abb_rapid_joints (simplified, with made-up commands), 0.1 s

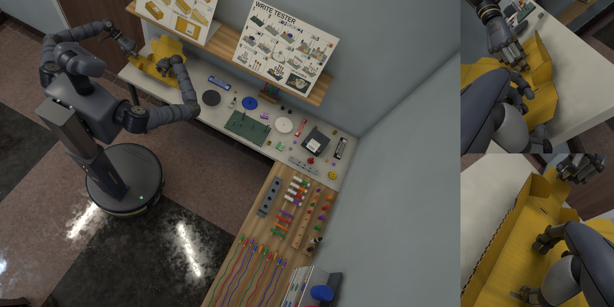R joints 58 28 -63 86 78 -63 -42, 565 -37 818, 14 0 -99, 9 100 2, 56, tips 15 12 124, 24 83 125, 7 83 125, -10 41 66, -22 39 59. L joints 63 47 -71 77 122 -67 -77, 545 181 836, -1 -24 -97, 3 97 -24, 24, tips 16 -20 106, 16 -75 108, 6 -44 74, -10 -40 66, -21 -39 60. Torso joints 631. Base. Camera -423 -790 2324, 42 9 -90, 44 -89 12
T_ROB_R: MoveAbsJ [57.8,27.9,-62.7,85.6,78.4,-62.8,-41.6], v10, fine, tool0;
T_ROB_R: g_MoveTo 56.2;
T_ROB_R: Set_thumb [15.0,11.7,123.7];
T_ROB_R: Set_index [23.7,82.9,124.9];
T_ROB_R: Set_middle [6.8,83.0,125.0];
T_ROB_R: Set_ring [-9.7,40.6,66.2];
T_ROB_R: Set_little [-21.6,38.6,59.4];
T_ROB_L: MoveAbsJ [63.5,47.4,-70.9,77.3,122.1,-67.3,-76.9], v10, fine, tool0;
T_ROB_L: g_MoveTo 24.1;
T_ROB_L: Set_thumb [15.7,-20.3,105.9];
T_ROB_L: Set_index [16.3,-75.0,107.6];
T_ROB_L: Set_middle [6.2,-43.7,74.4];
T_ROB_L: Set_ring [-9.9,-40.3,66.1];
T_ROB_L: Set_little [-21.3,-39.0,59.6];
Set_torso [630.8];
Set_base [0.0,0.0,0.0];

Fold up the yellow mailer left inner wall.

T_ROB_R: MoveAbsJ [57.3,27.3,-63.6,84.5,77.3,-62.5,-41.8], v80, fine, tool0;
T_ROB_R: g_MoveTo 62.5;
T_ROB_R: Set_thumb [16.9,10.3,124.6];
T_ROB_R: Set_index [25.6,92.5,125.8];
T_ROB_R: Set_middle [7.1,82.5,125.4];
T_ROB_R: Set_ring [-9.8,40.7,66.2];
T_ROB_R: Set_little [-21.4,38.6,59.2];
T_ROB_L: MoveAbsJ [59.9,46.9,-68.8,72.8,125.2,-68.4,-83.3], v200, fine, tool0;
T_ROB_L: g_MoveTo 23.4;
T_ROB_L: Set_thumb [15.6,-21.2,105.7];
T_ROB_L: Set_index [16.1,-75.1,107.7];
T_ROB_L: Set_middle [6.2,-43.7,74.7];
T_ROB_L: Set_ring [-10.0,-40.3,66.2];
T_ROB_L: Set_little [-21.0,-39.1,59.7];
